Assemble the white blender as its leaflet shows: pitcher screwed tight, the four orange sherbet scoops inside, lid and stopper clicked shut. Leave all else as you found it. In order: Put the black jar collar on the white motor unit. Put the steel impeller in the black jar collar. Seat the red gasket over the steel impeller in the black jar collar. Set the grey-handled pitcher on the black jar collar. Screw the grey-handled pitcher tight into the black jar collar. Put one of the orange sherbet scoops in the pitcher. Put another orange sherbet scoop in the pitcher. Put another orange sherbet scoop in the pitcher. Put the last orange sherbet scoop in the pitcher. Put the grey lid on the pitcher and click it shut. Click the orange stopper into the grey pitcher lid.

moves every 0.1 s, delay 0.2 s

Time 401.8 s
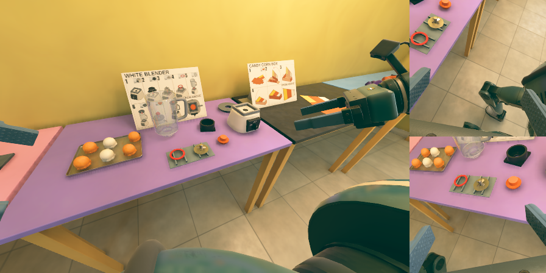C537 R558539322431557545561513578110e617575271 L452525273561567543559499419110e368540231 E480538

hold
R497503504
R493507511501501500500
R488513521501502500500
R484519529502503501500
R479524538503504502500
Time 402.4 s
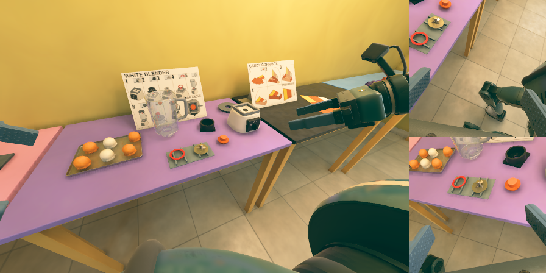C537 R555542327431556546562512578110e617575270 L452525273561567543559499419110e368540231 E480538

R476528544504505503500
R474529547505506503500
R473529548505506503500
R473526548505505502500
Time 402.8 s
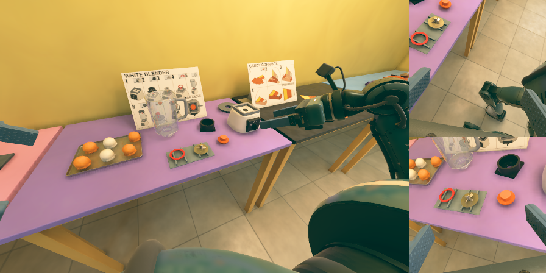C537 R545553345432551553566511574110e617575271 L452525273561567543559499419110e368540231 E480538

R474523546505505502500
R475520543504505501500
R477517541503505501500
R478516541503506500500
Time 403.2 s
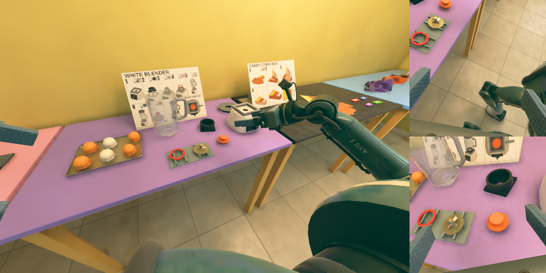C537 R534563364435547560571509570110e618567281 L452525273561567543559499419110e368540231 E480538

R474517544502506500500
R470519547501507499500
R467520549500507497500
R466521549499507496500
